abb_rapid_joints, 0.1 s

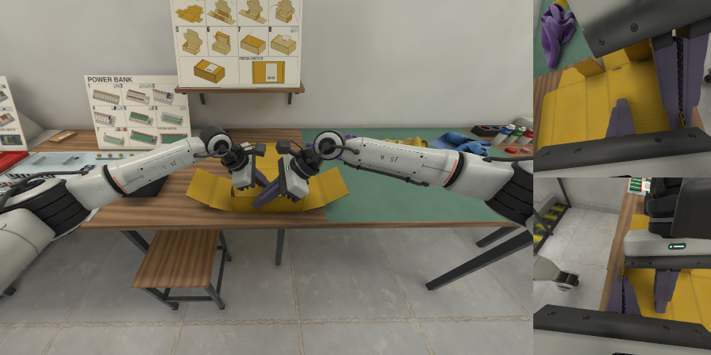R joints 82 32 -90 92 -73 53 -40, 485 27 46, -1 64 -77, 100 1 0, 3. L joints 72 25 -77 83 -103 61 -39, 579 -5 19, 26 -47 -84, -96 -2 -29, 0. Torso joints 302. Base. Head 0 43. Camera 152 0 457, 73 0 -68, 0 -100 0
T_ROB_R: MoveAbsJ [81.8,32.0,-89.9,91.9,-73.0,52.7,-39.6], vmax, fine, tool0;
T_ROB_R: g_MoveTo 2.7;
T_ROB_L: MoveAbsJ [72.5,24.9,-76.7,82.8,-102.9,60.9,-38.6], vmax, fine, tool0;
T_ROB_L: g_MoveTo 0.0;
Set_torso [302.1];
Set_base [0.0,0.0,0.0];
Set_head [0.0,42.9];

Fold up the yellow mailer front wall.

T_ROB_R: MoveAbsJ [81.8,31.9,-89.8,91.7,-72.7,53.0,-39.8], vmax, fine, tool0;
T_ROB_R: g_MoveTo 0.0;
T_ROB_L: MoveAbsJ [74.9,25.2,-75.6,84.0,-101.2,64.0,-37.6], vmax, fine, tool0;
T_ROB_L: g_MoveTo 0.2;
